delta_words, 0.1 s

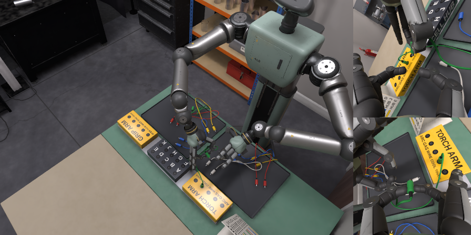R 129 1128 596, 48 75 -45, -84 24 -49, 8, tips 0 -17 127, 23 87 141, 0 9 130, -23 87 141. L 179 1126 586, -80 50 -35, 14 71 70, 22, tips 0 21 129, 23 -103 129, 0 -19 131, -23 -102 129. Base. Camera 1271, -1 81 59, 100 1 0

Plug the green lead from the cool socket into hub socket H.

R left 18 down 4 away 4 tipnear 7 ccw 13 tipleft 10 close 8t500515491i500502499m500473478r500502499 L left 1 down 1 near 1 tipaway 0 close 1t500500500i500499500m500500500r500500500 B500500500
